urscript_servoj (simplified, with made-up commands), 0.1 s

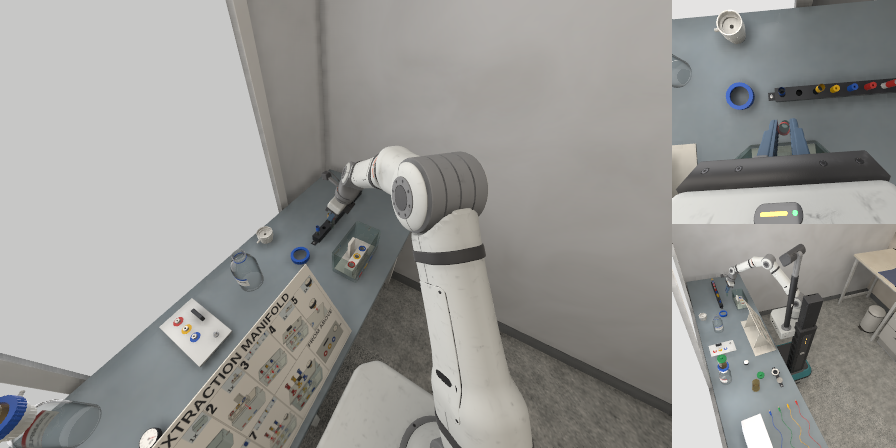R joints -46 41 84 24 40 -62, 491 527 176, 1 38 -92, 100 2 2, 15. Torso joints 523. Base. Head 33 46. Camera -8 194 755, 58 37 -72, 54 -84 0
servoj([-0.8001, 0.7235, 1.4704, 0.4166, 0.6969, -1.0796])
rq_move(219)
set_torso([0.523])
set_base([0.000, 0.000, 0.0000])
set_head([0.5673, 0.8038])

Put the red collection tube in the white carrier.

servoj([-0.7764, 0.5972, 1.6570, 0.4517, 0.6547, -1.1443])
rq_move(224)
set_base([0.000, 0.000, -0.0007])
